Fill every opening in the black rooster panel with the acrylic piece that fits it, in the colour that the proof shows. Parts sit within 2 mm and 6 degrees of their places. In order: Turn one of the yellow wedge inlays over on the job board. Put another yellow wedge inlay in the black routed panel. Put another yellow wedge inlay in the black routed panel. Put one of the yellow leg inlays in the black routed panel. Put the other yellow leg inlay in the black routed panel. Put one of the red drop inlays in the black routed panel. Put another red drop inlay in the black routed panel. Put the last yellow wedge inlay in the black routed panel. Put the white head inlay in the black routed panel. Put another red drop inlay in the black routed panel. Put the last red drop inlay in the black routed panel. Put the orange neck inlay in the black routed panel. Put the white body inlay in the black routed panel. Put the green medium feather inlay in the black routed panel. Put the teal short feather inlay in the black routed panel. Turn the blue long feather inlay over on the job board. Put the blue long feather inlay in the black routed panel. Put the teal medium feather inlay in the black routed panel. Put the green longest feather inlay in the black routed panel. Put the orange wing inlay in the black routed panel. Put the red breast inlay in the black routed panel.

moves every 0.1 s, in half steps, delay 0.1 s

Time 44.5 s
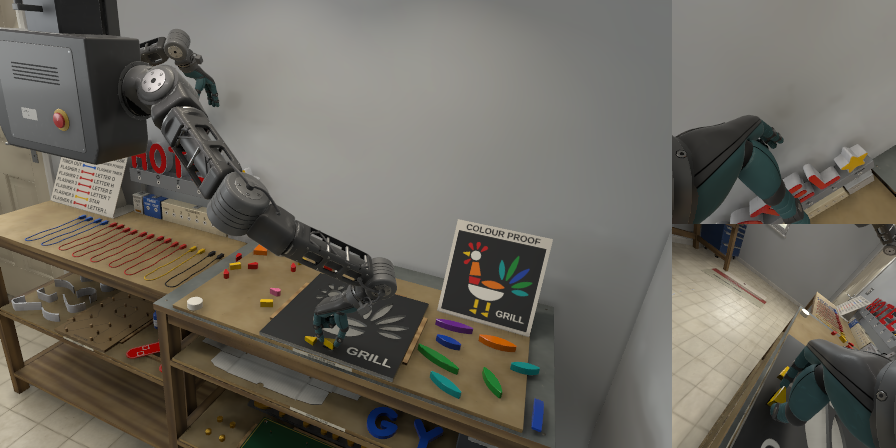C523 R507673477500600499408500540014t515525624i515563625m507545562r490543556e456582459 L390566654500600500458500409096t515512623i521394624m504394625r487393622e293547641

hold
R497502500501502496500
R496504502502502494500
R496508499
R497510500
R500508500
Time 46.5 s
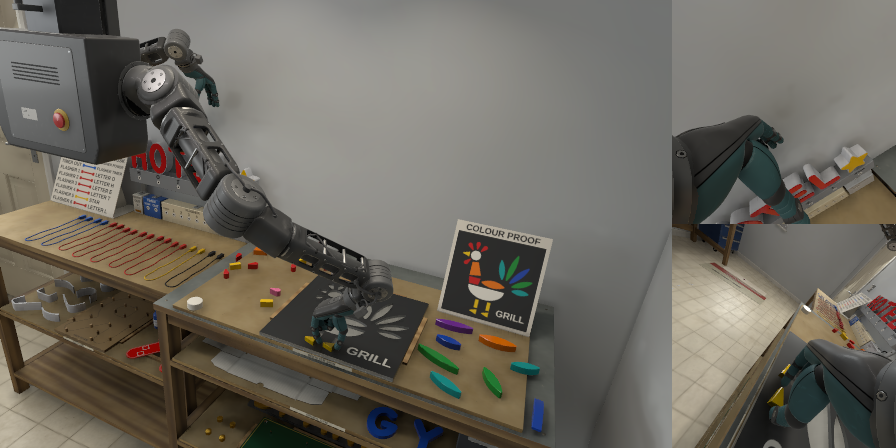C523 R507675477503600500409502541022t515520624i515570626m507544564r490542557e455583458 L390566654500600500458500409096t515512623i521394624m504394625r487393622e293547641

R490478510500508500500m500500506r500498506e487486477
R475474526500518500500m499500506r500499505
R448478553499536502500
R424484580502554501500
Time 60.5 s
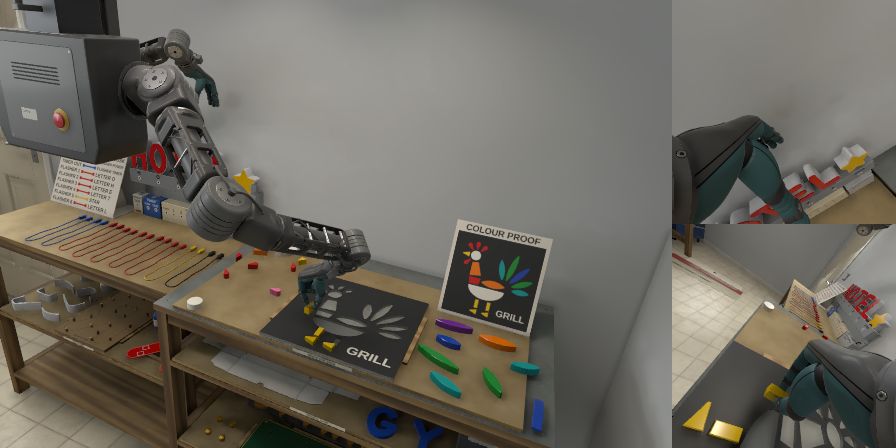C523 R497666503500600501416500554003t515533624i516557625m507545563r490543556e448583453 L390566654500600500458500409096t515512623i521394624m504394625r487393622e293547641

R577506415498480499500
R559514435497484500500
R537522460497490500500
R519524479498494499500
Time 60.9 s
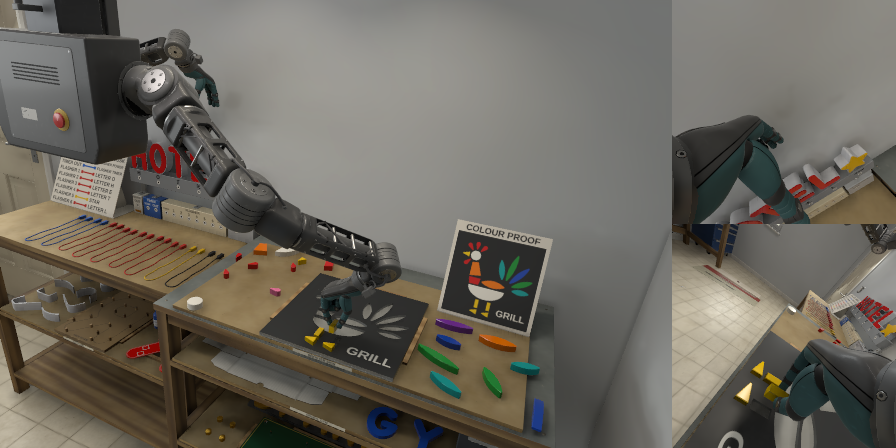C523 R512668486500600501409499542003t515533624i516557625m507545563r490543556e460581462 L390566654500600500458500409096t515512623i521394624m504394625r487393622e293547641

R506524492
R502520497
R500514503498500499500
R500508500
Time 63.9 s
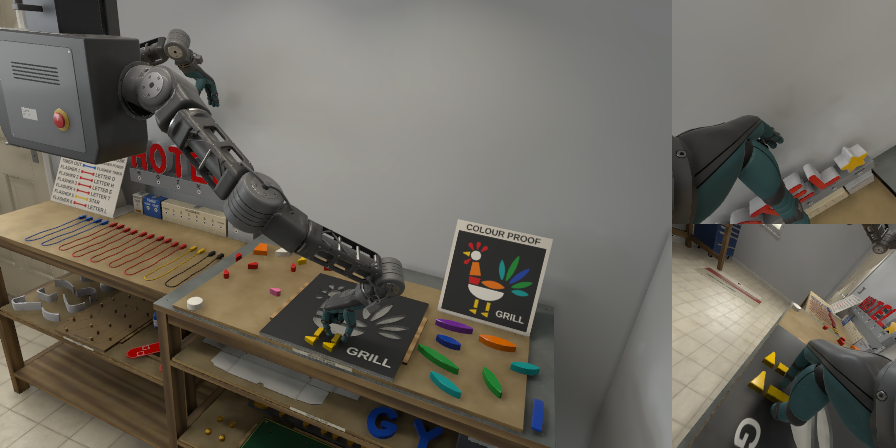C523 R512675485497600501409497542020t515521624i515571625m507543566r490542559e462584467 L390566654500600500458500409096t515512623i521394624m504394625r487393622e293547641

R496478505500502500500m499501506r500499505e496484479
R489476514500504500500m499500504r500499504
R472478539500510500500m500500503r500499503
R454484565500516500500
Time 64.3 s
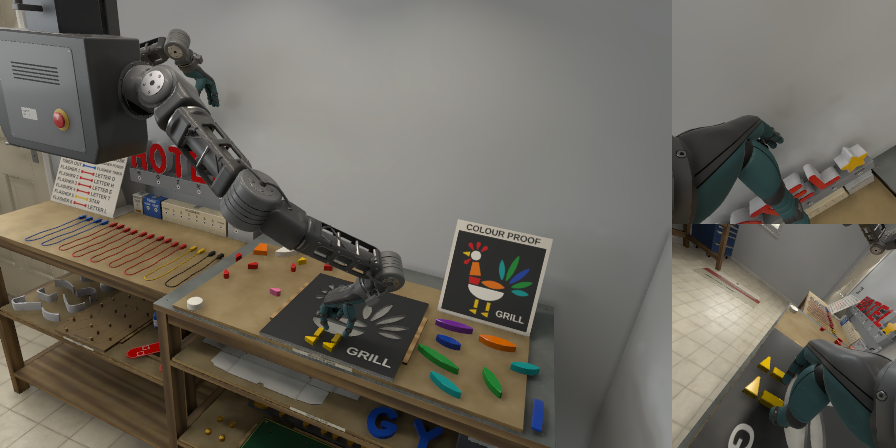C523 R511670487498600500410498544023t515521624i515574625m506543573r490541565e460581462 L390566654500600500458500409096t515512623i521394624m504394625r487393622e293547641

R433492592500522500500
R422496609500526500500
R416500620500528500500
R415500621501530498500e456524485
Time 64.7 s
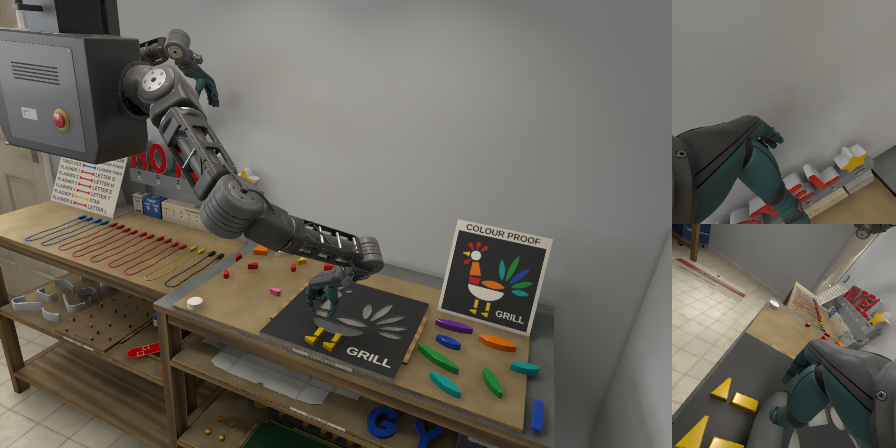C523 R497668507499600500418499558023t515521624i515574625m507543574r490540566e449585456 L390566654500600500458500409096t515512623i521394624m504394625r487393622e293547641

R413500620501530498500
R413500620502528501500
R414500623502528501500
R414500623500528500500
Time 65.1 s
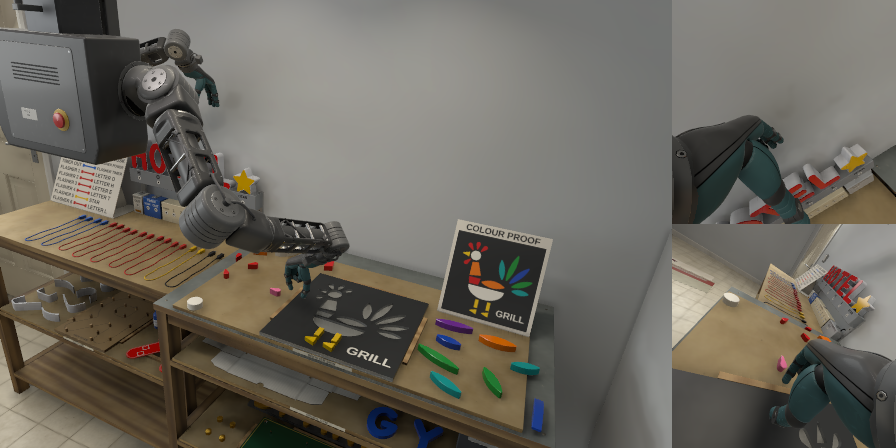C523 R479668531499600501432499573023t515521624i515574625m507543574r490540566e442591456 L390566654500600500458500409096t515512623i521394624m504394625r487393622e293547641

R412500622500530500500
R412500622500530500500
R412500622501528498500
R414500616501526498500e466552550
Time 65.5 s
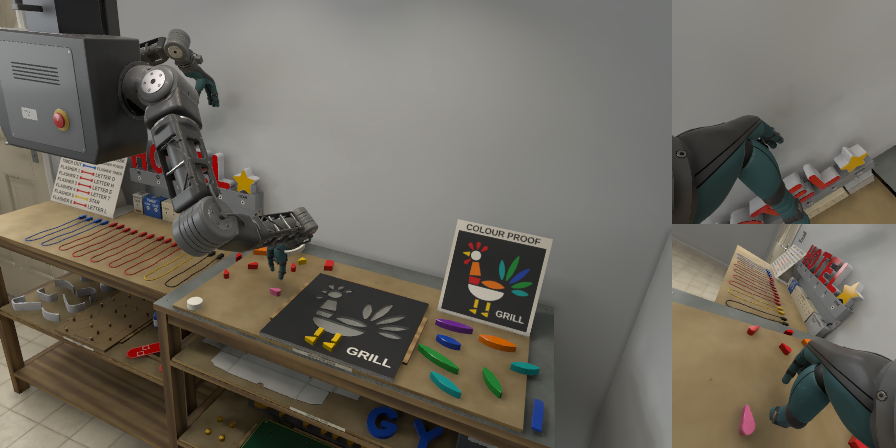C523 R462668556500600500449500586023t515521624i515574625m507543574r490540566e438599462 L390566654500600500458500409096t515512623i521394624m504394625r487393622e293547641

R424502603500524500500e461552553
R437506583500520500500e463546550
R461510553500514500500
R479512527
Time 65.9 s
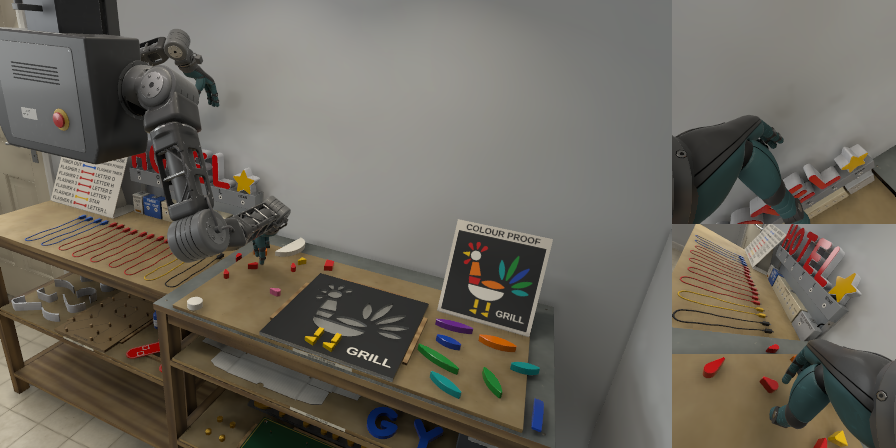C523 R448669576501600500463500593023t515521624i515574625m507543574r490540566e431608472 L390566654500600500458500409096t515512623i521394624m504394625r487393622e293547641

R494512508
R499512502
R501510498
hold
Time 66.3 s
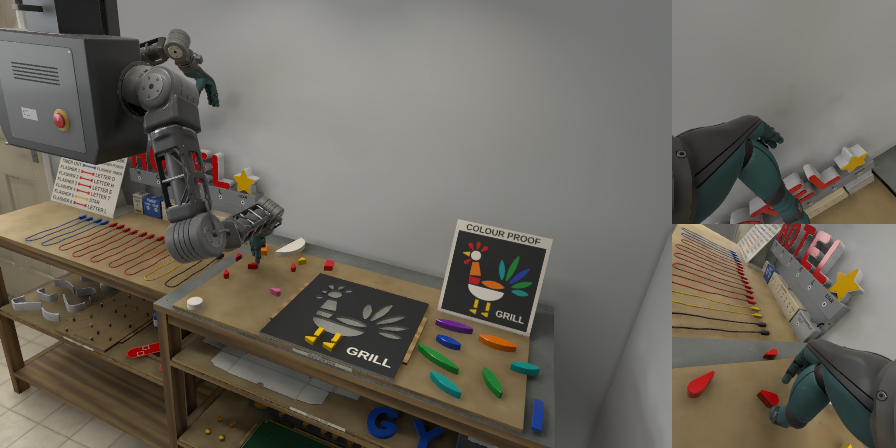C523 R446672578500600500465500594023t515521624i515574625m507543574r490540566e430609473 L390566654500600500458500409096t515512623i521394624m504394625r487393622e293547641

R500502500
hold
hold
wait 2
R501508498t500505500i500496500
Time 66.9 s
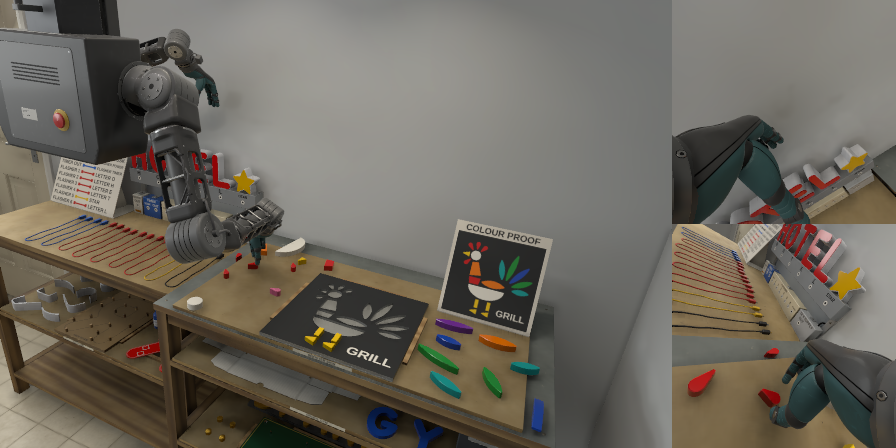C523 R446672578500600500465500594023t515521624i515574625m507543574r490540566e430609473 L390566654500600500458500409096t515512623i521394624m504394625r487393622e293547641

R501516498
R500520500501500498500t500505500
R500518500t500504500i500496500
R500514500t500504500
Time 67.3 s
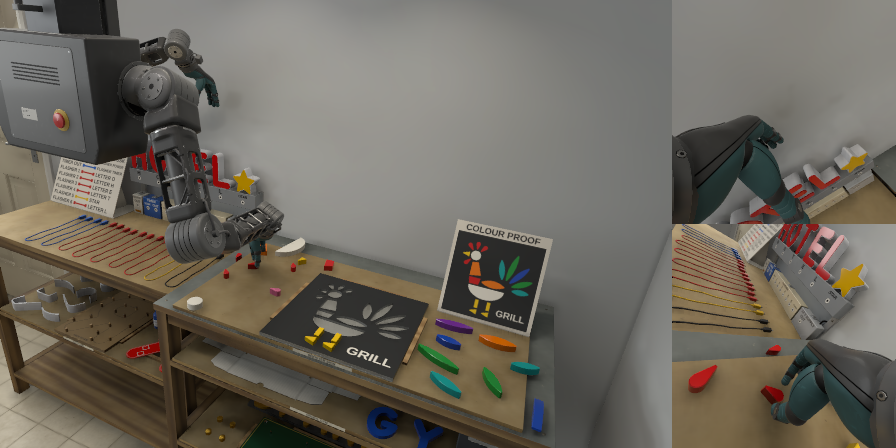C523 R446676578501600501465500594015t515527624i515570625m507543574r490540566e430609474 L390566654500600500458500409096t515512623i521394624m504394625r487393622e293547641

R500508500t500504500i500496500
Rt500504500i500496500
R500502500t500504500
Rt500504500i500496500
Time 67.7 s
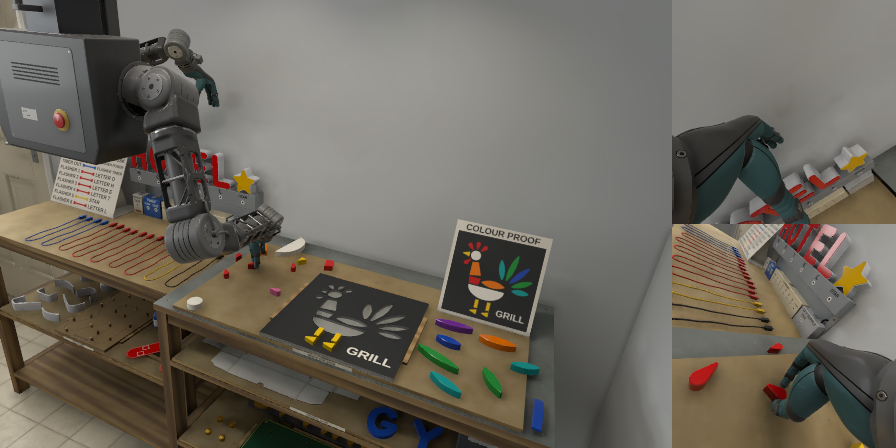C523 R446677578501600501465500594008t515531624i515565625m507543574r490540566e430610474 L390566654500600500458500409096t515512623i521394624m504394625r487393622e293547641

Rt500504500i500496500
Rt500504500i500496500
Rt500502499i500498499
Rt501506498i501494498m500500498r500500498
R500498500t501509497i501492498m500500497r500500497
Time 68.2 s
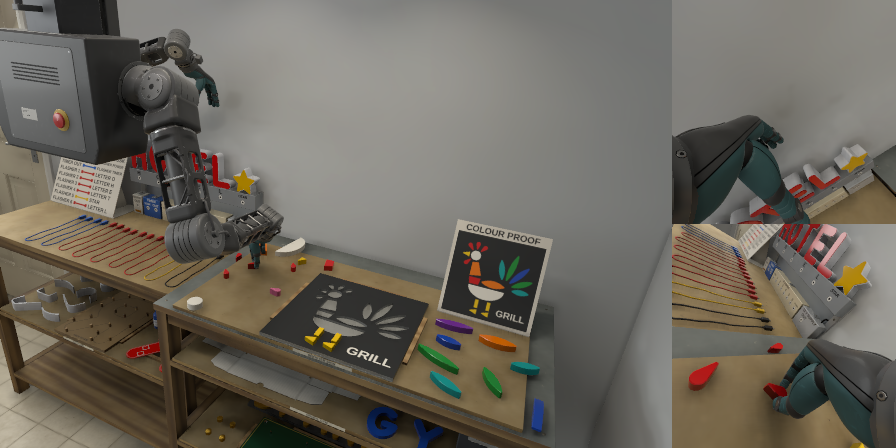C523 R446677578501600501465500594005t515533625i515563625m507543574r490540566e430610474 L390566654500600500458500409096t515512623i521394624m504394625r487393622e293547641

R500490500m500500497r500500497
R504478498i501492498m500500497r500500497
R518464494500490500500m500500497r500500497
R538456487499476502500m500500497r500500497
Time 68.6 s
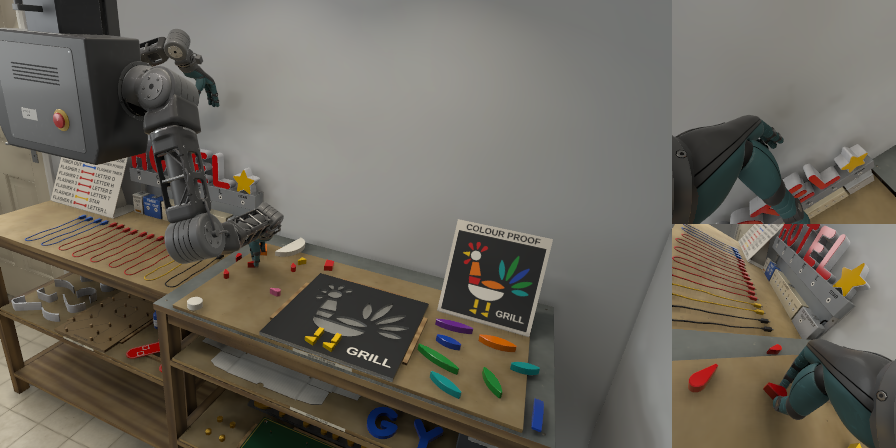C523 R447674578501600501464499593004t515534624i515563625m507544570r490540562e432608473 L390566654500600500458500409096t515512623i521394624m504394625r487393622e293547641

R579460471499450502500m500500497r500500497e589464506
R613470457500428500500e610456525
R634482450500416500500m500500497r500501498
R636490449500412500500
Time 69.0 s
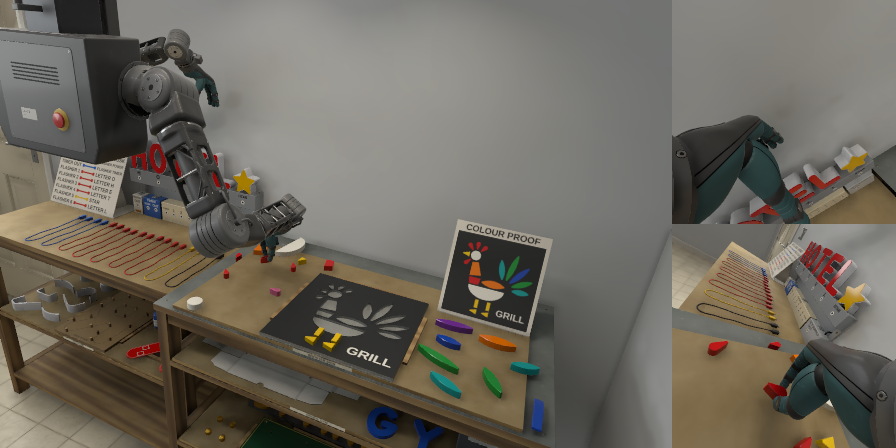C523 R463667571501600501431500573004t515534624i515563625m507544567r490541558e452600477 L390566654500600500458500409096t515512623i521394624m504394625r487393622e293547641

R636496449499410502500m500500497r500501498
R635500448499408502500
R632506449498410499500
R625512451498416499500m500501499r499502499
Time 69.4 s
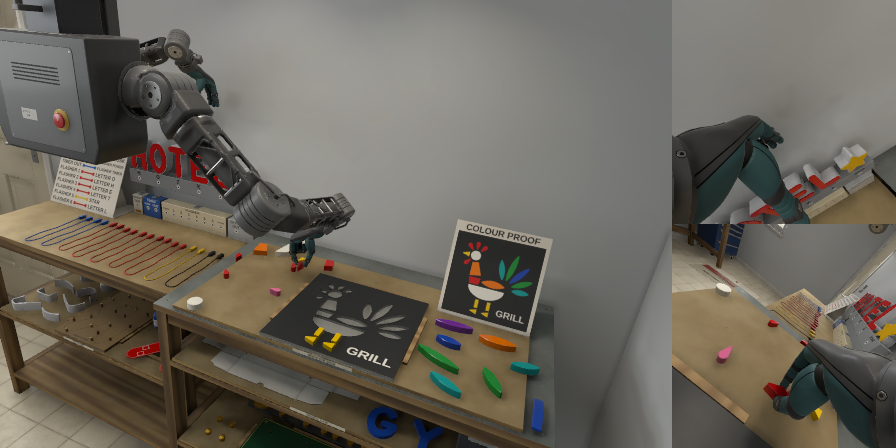C523 R491667560500600501402500517004t515534624i515563625m507544563r490542556e469592494 L390566654500600500458500409096t515512623i521394624m504394625r487393622e293547641

R594518462498436499500
R557522476498458499500
R523528487497480498500
R505524497
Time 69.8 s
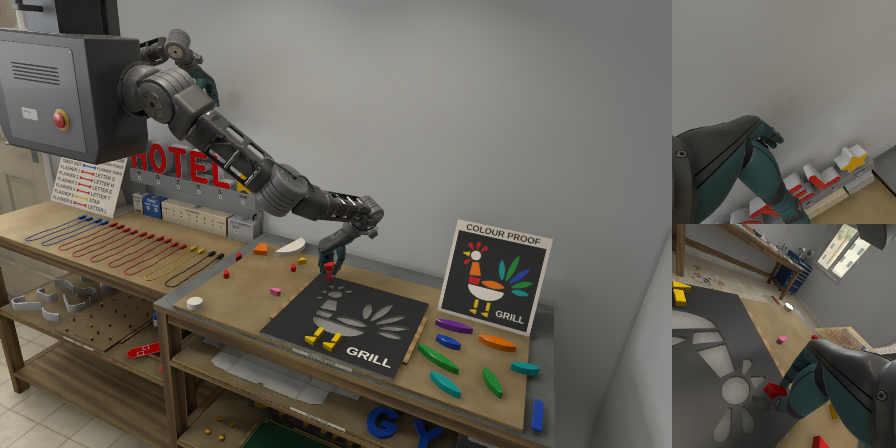C523 R508670553499600501402500478004t515534624i515563625m507545563r489544555e473589508 L390566654500600500458500409096t515512623i521394624m504394625r487393622e293547641

R502516501
R500510500
hold
hold
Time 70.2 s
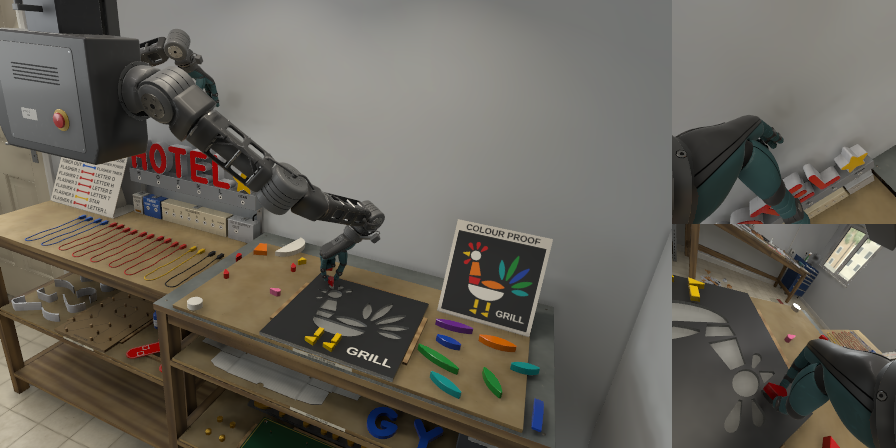C523 R508673553500600500403500477004t515534624i515563625m507545563r489544555e472590510 L390566654500600500458500409096t515512623i521394624m504394625r487393622e293547641

R500502500
hold
hold
hold
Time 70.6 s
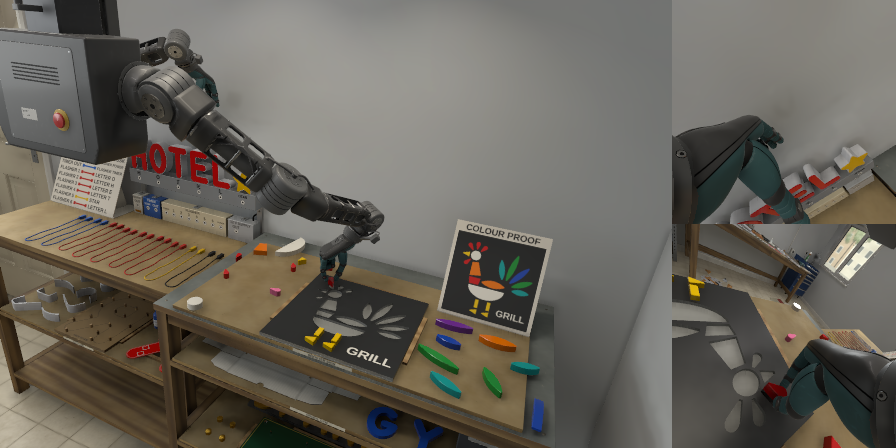C523 R508673553500600500403500477004t515534624i515563625m507545563r489544555e472590510 L390566654500600500458500409096t515512623i521394624m504394625r487393622e293547641

hold
R502502501500500503500
R503504502498500506500
R502506504
R500508503
R501510498
